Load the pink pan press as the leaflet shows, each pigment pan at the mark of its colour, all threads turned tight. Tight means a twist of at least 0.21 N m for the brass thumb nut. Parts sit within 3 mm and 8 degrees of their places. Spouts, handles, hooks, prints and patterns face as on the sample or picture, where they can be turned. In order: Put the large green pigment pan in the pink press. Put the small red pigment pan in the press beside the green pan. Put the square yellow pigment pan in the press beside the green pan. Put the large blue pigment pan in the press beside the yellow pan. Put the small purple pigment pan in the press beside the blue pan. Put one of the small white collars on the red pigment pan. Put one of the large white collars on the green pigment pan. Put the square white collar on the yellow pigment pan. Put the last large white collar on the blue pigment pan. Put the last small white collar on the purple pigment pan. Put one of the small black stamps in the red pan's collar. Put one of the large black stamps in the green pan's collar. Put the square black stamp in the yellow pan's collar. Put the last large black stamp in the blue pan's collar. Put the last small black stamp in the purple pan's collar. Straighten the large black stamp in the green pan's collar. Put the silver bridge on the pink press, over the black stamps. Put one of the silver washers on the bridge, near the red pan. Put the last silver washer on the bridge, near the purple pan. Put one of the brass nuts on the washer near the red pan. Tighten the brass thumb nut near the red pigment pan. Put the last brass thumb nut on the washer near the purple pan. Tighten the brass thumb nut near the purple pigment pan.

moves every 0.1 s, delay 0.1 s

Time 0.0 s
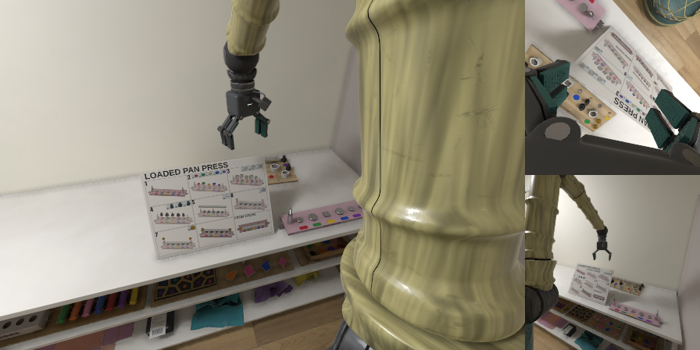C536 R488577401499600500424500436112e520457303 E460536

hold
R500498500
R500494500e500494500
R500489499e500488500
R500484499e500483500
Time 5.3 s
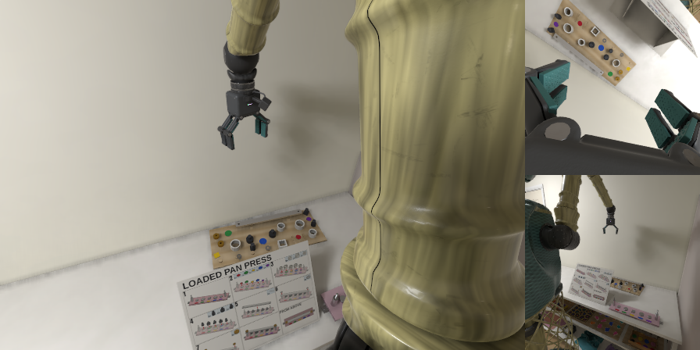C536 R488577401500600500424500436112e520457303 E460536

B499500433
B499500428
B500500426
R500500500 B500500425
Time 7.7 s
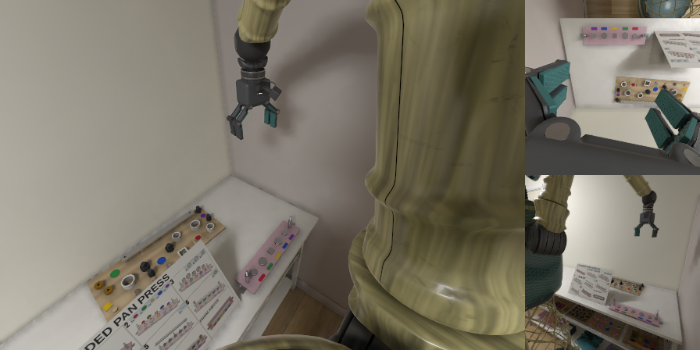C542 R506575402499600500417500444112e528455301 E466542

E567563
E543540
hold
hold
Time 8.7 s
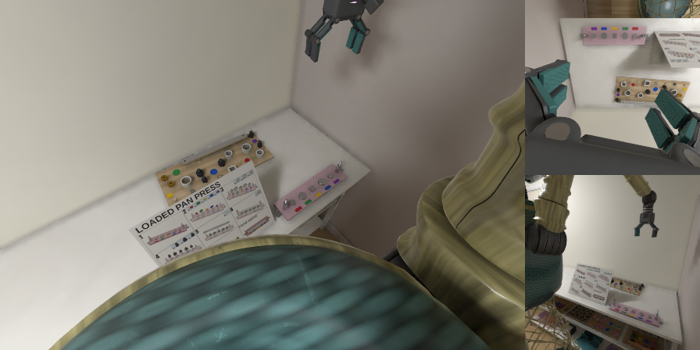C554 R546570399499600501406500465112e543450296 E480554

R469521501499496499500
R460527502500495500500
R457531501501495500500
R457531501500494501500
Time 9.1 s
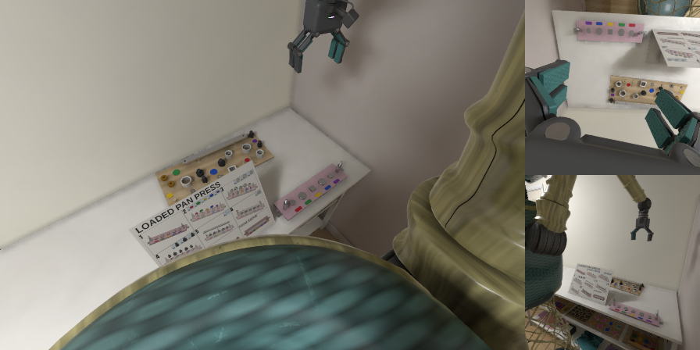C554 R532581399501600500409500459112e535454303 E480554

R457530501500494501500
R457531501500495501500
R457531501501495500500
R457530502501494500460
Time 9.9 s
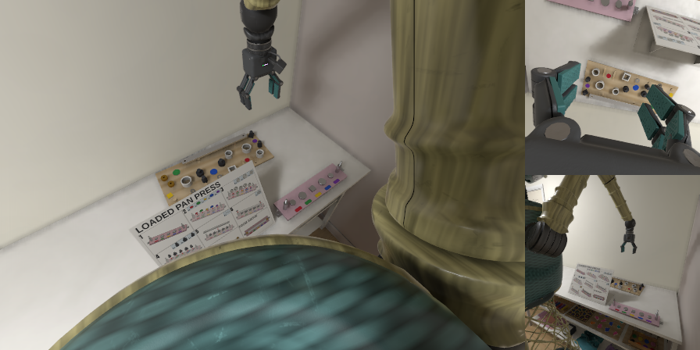C554 R494609400501600500417500445072e513467319 E480554

R458530501501494501500
R457530501500494501500
R457530501500495500500
R457531502501495500500
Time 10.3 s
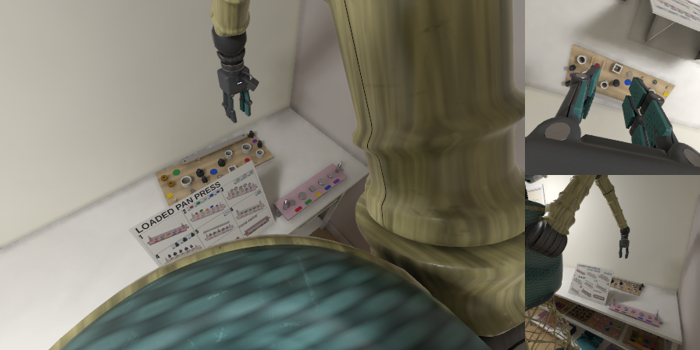C554 R475622401500600499422500438044e501477326 E480554

R456531502501494501500
R457531501500494501500
R458531501500495501500e478528515
R458531502500495501500e482529517
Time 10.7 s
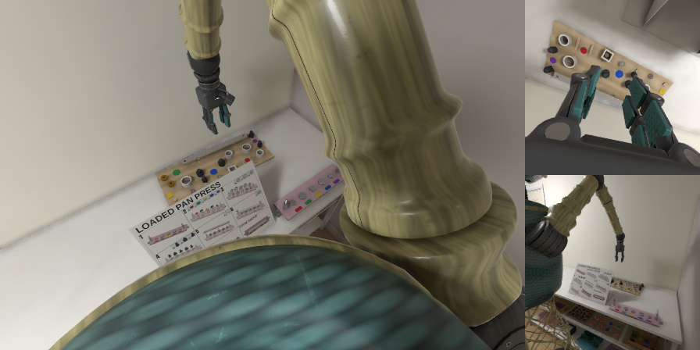C554 R456636401501600500427500431044e490489332 E480554

R457531502501494500500e487529520
R458530502501494500500e487530519
R458530502500495501500e487532518
R458531502500495501500e488535518
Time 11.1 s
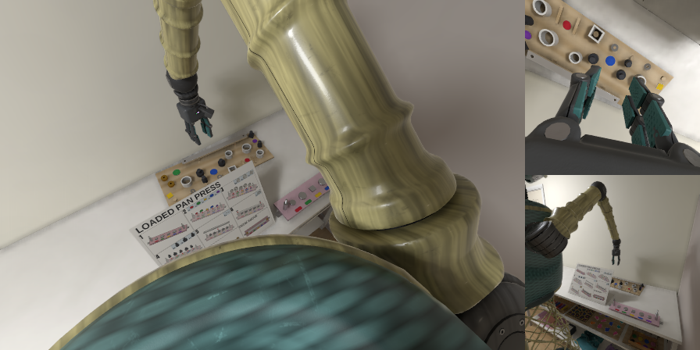C554 R437650402501600500434500425044e483503340 E480554

R458531502501495501500e490536519
R458531502501494501500e491538519
R458531502501494501500e490541518
R459532502501495500500e491544517
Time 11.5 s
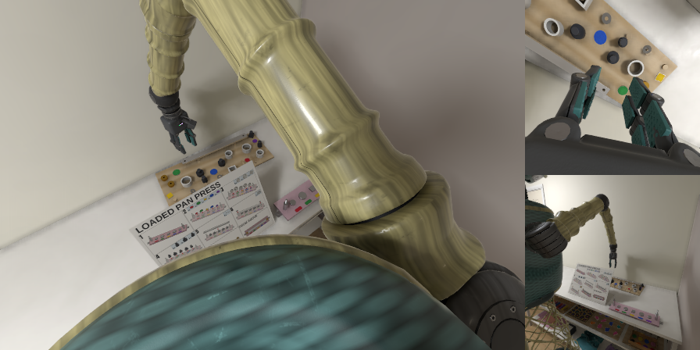C554 R419664403500600500440500420044e478520348 E480554

R461535502501495500500e492548517
R465537503500496501500e491549514
R472541502500497501500e492551513
R480543502501497501500e494549511
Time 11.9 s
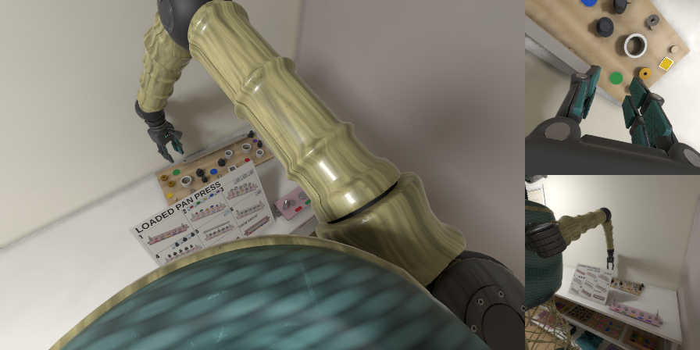C554 R402680403501600499446500416044e474543355 E480554

R490536501e495536506
R498525501e497522503
R501512501e498510501
Re500503501
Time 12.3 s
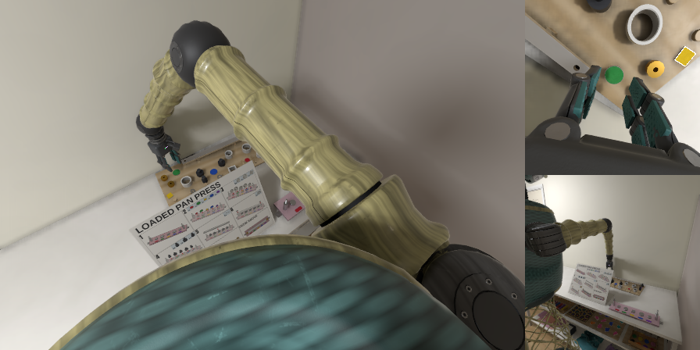C554 R398694403500600500447500415044e473554356 E480554

hold
hold
R501499499500497500500
R501498499500493500500
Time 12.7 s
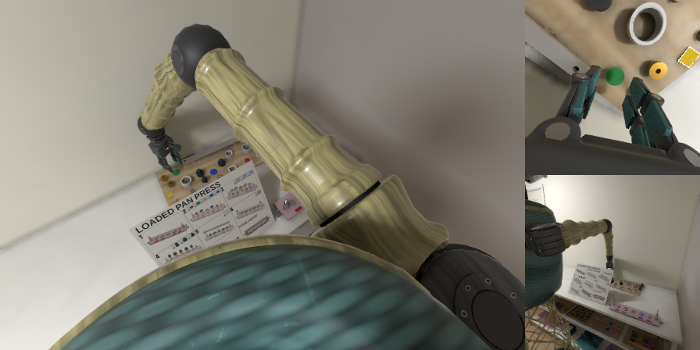C554 R398694403500600500448500415044e473554357 E480554

R500497500500489500500
R500498500500485500500
R500499499500483500500
R501500499500483500500
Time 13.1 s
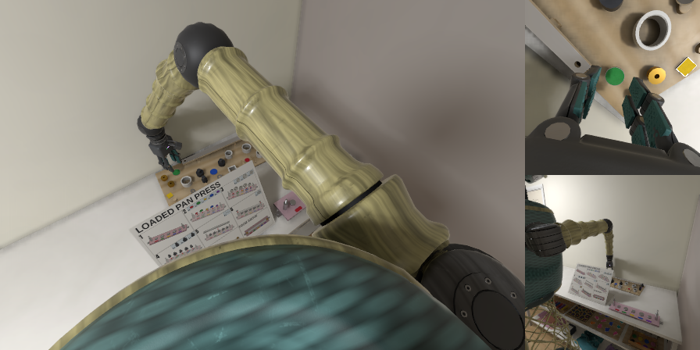C554 R398693403500600500465500406044e475554358 E480554

R500499499500483500500
R500499499500483500500
R500500499500483500500
R500500499500483500500
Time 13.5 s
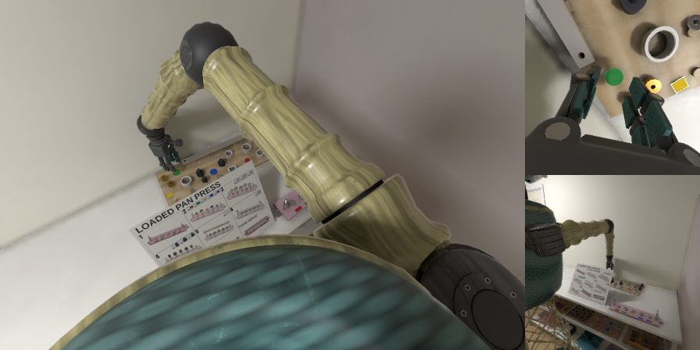C554 R398693403500600500491500400044e477555360 E480554

R500500499500483500500
R501500500500483500500
R501500499500483500500
R500500499500484500500
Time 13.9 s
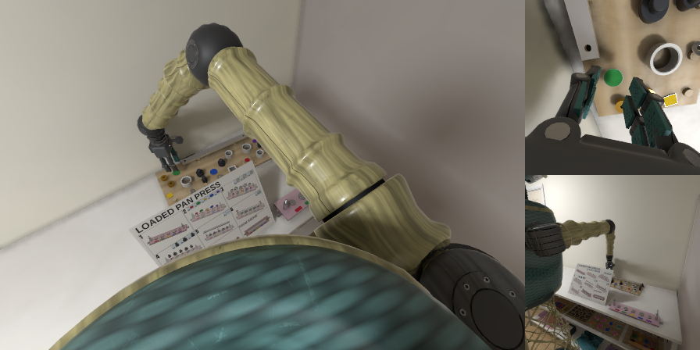C554 R398693403500600500517500401044e479556362 E480554

R500500499500484500500
R500500499500483500500
R500501499500483500500e506505505
R500502499500484500500
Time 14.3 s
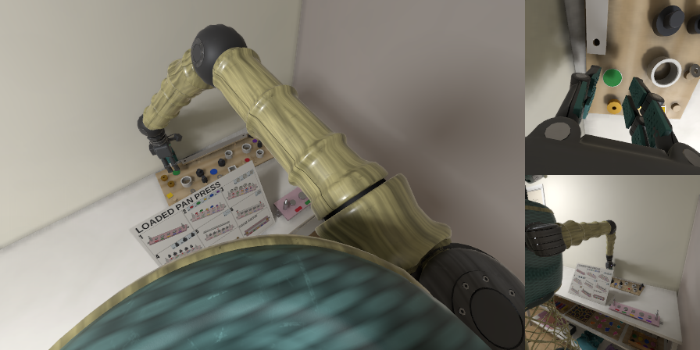C554 R398693402500600500542500409044e481557363 E480554

R500503500500488500500
R500502500500492500500
R500501499500496500500
hold
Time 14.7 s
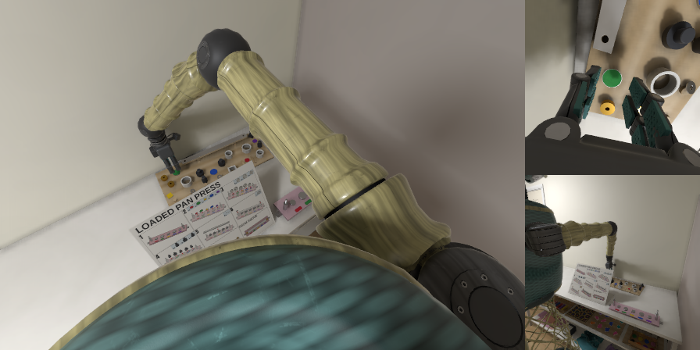C554 R398695402500600500556500417044e482559364 E480554

hold
hold
R500498500500504500500
R500497500500509500500
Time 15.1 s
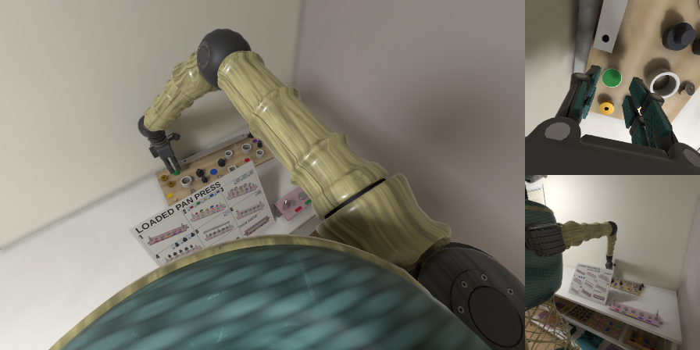C554 R398695402500600500554500416044e482558364 E480554

R500498500500513500500
R500499500500517500500
R500499500500519500500
R500499500500519500500
